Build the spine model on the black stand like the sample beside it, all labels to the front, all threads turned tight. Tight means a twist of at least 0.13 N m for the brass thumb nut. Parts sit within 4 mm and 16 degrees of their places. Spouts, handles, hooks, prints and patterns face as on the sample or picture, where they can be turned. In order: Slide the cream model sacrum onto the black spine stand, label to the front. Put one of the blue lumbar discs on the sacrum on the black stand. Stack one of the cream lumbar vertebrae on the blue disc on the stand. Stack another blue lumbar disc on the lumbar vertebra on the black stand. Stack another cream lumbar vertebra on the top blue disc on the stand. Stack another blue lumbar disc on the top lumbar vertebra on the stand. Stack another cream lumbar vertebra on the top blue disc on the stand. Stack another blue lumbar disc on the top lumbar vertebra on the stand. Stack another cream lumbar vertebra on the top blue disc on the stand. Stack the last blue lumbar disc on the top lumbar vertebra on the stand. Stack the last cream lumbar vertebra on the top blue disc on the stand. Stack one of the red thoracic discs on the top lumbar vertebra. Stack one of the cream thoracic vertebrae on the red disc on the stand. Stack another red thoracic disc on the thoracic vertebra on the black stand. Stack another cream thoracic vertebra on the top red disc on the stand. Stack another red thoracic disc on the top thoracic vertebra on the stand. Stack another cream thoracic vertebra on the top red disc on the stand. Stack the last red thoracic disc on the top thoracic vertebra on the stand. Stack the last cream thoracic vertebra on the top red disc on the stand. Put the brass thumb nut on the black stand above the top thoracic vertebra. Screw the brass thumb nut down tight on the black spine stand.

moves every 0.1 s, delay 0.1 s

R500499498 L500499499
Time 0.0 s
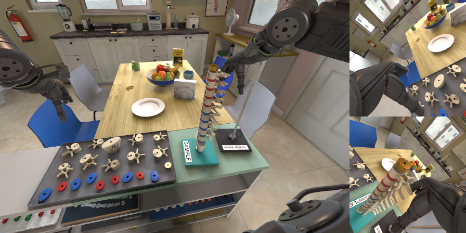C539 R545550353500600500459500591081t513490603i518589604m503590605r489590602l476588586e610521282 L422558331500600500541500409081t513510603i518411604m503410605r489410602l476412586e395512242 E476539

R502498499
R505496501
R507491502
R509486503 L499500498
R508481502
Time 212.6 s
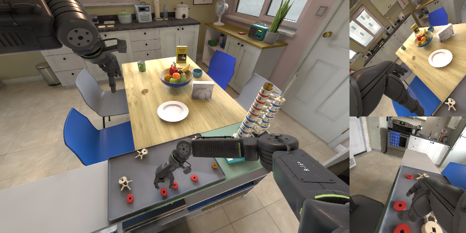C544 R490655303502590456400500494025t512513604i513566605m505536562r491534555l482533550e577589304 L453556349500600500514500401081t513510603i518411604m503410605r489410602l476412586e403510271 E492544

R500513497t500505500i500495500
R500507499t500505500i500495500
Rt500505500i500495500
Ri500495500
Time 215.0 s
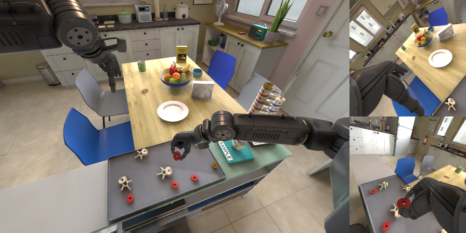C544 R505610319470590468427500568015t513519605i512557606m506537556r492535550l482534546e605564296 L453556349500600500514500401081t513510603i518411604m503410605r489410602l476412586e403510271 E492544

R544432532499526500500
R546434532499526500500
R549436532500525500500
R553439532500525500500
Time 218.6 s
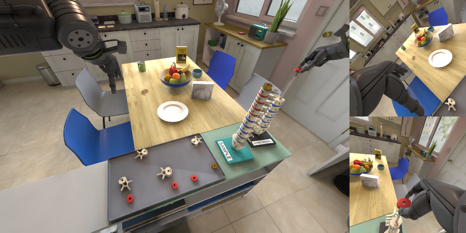C544 R623558379461590516539500592015t512519605i513557606m506537557r492535551l482534546e617545281 L453557349500600500514500401081t513510603i518411604m503410605r489410602l476412586e402510271 E492544

hold
R498501499500501501500
R498504499500502501500
R498507499
R498509499
R498511499
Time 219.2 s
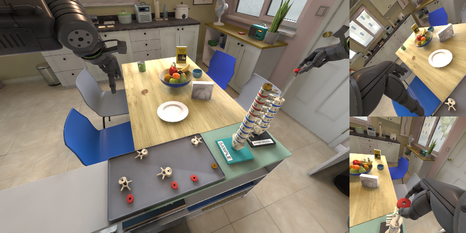C544 R623560379460590517540500592015t512519605i513557606m506537557r492535551l482534546e618546280 L453557349500600500514500401081t513510603i518411604m503410605r489410602l476412586e402510271 E492544

R498513498
R499515498
R499518498
R499526498
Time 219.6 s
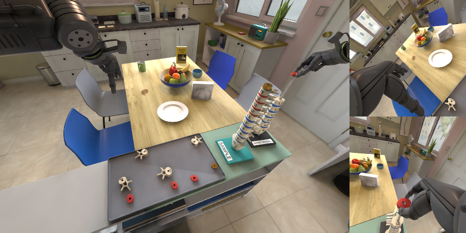C544 R623564379460590517540500591015t512519605i513557606m506537557r492535551l482534546e618547279 L453557349500600500514500401081t513510603i518411604m503410605r489410602l476412586e402510271 E492544

R499534499
R499546499
R499553499
R499552498
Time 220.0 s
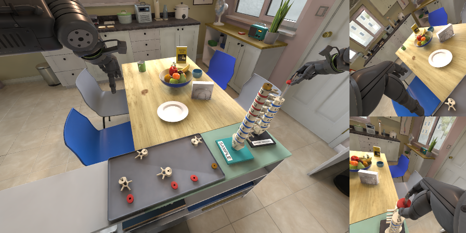C544 R623574379460590517540500592015t512519605i513557606m506537557r492535551l482534546e620550277 L453557349500600500514500401081t513510603i518411604m503410605r489410602l476412586e402510271 E492544

R499544498
R499533498
R499523498t501505499i500496499
R499514499t500502500i500499500
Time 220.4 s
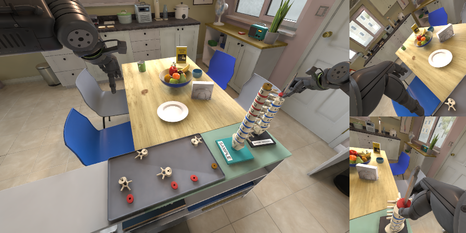C544 R623589379460590517540501592016t512519605i513557606m506537557r492535551l482534546e621554275 L453557349500600500514500401081t513510603i518411604m503410605r489410602l476412586e402510271 E492544

Rt500499500i500501500
R499502499t500498500
Rt500498500i500502500
Rt500498500i500503500
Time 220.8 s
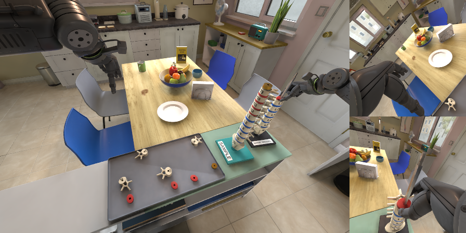C544 R623593379460590517540500592018t512517605i512558606m506537557r492535551l482534546e621555275 L453557349500600500514500401081t513510603i518411604m503410605r489410602l476412586e402510271 E492544

Rt500496500i500504500
Rt500499500i500504500m500500502r500500502l500500501
Ri500502500m500500504r500499503l500499502
R500497498l500499502
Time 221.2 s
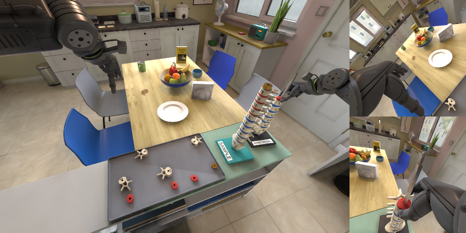C544 R623593379460590517540501591023t512515605i512563606m506537558r492535552l482534547e621555275 L453557349500600500514500401081t513510603i518411604m503410605r489410602l476412586e402510271 E492544

R502489497500499500500t500501500m500500503r500499503l501499502
R504479493500497499500t500499500i500501500l501499502
R505468480500493498500t500493500i500507500l500500501
R504464465499490497500m499500501l500500501
